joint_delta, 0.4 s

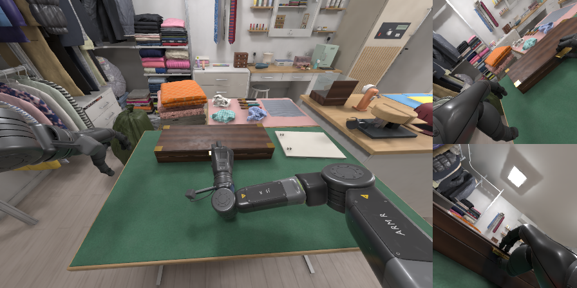R joints 85 23 -106 109 -27 -92 106, 596 -28 868, 87 0 -50, 50 0 87, 18, tips 15 30 124, 24 63 125, 6 63 125, -9 40 66, -21 39 59. L joints 104 73 -74 130 67 -76 54, 475 261 968, 18 -2 -98, -98 10 -18, 72, tips 15 -3 124, 24 -90 125, 7 -90 126, -10 -40 66, -21 -39 59. Torso joints 177. Base. Head -3 30. Camera 171 -3 1268, 77 -4 -64, -5 -100 1

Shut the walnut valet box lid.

R498500499499499500501505t500497500i499503500m500503500r500500500l500500500 L500500500499500500500506t500503500i500497500m499497500r500500500l500500500 B500500500
